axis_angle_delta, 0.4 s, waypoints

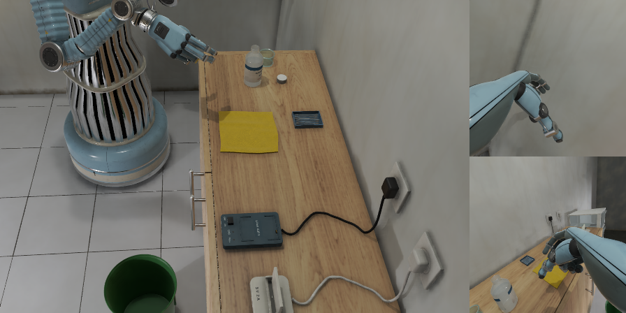R 606 -51 939, 28 72 -64, 95 -29 9, 44, tips 16 59 128, 25 119 128, 6 120 127, -9 63 70, -21 61 61. L 430 490 1010, 88 19 -42, 17 -98 -9, 108, tips 16 -23 126, 25 -155 127, 7 -155 127, -11 -156 122, -28 -156 103. Camera 1347 -856 1729, -40 53 -75, 76 64 4

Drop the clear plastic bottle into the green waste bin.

right position: 4.2 13.9 -1.0; rotation: -0.76 0.57 0.31 13.8; gripper: 5.0; thumb: 0.0 -0.3 0.0; index: 0.0 0.3 0.0; middle: 0.0 0.3 0.0; ring: 0.0 0.0 0.2; little: 0.1 0.0 0.1
left position: 0.0 0.0 0.0; rotation: 0.02 -0.51 -0.86 0.1
